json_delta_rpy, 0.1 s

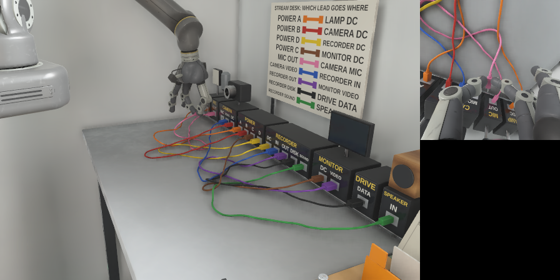R 666 139 936, 13 1 -99, -10 100 0, 6, tips 0 -17 175, 30 94 176, 0 12 177, -30 94 176. Base. Camera -112 -824 1267, 62 71 -34, 75 -66 0

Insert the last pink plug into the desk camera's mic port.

{"arm": {"position": {"x": 10.1, "y": -6.5, "z": -6.0}, "rotation": {"roll": 0.1, "pitch": -0.2, "yaw": -4.3}, "grip": 0.00}}
